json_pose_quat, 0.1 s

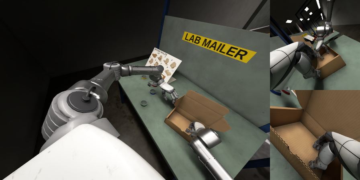R 577 -76 868, 0 1 -100, 98 21 0, 50, tips 13 17 134, 25 83 135, 6 82 135, -11 84 131. L 620 159 997, -4 -46 -89, 7 89 -46, 51, tips 13 -18 134, 26 -86 135, 6 -84 135, -12 -85 132. Base. Camera 113 56 1566, 51 48 -72, 69 -73 0
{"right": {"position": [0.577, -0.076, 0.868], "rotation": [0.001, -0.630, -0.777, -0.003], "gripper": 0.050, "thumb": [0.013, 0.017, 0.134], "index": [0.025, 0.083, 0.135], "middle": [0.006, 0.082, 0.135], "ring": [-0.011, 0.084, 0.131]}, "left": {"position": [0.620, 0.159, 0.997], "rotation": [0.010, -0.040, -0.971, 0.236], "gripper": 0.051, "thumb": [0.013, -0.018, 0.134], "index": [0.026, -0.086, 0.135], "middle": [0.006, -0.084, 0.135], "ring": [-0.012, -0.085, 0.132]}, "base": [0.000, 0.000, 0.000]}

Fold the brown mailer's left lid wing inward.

{"right": {"position": [0.574, -0.076, 0.857], "rotation": [-0.001, -0.630, -0.776, -0.001], "gripper": 0.034, "thumb": [0.013, 0.022, 0.134], "index": [0.025, 0.082, 0.135]}, "left": {"position": [0.591, 0.185, 0.997], "rotation": [-0.001, 0.007, -0.983, 0.182], "index": [0.025, -0.085, 0.135], "middle": [0.006, -0.085, 0.135]}}
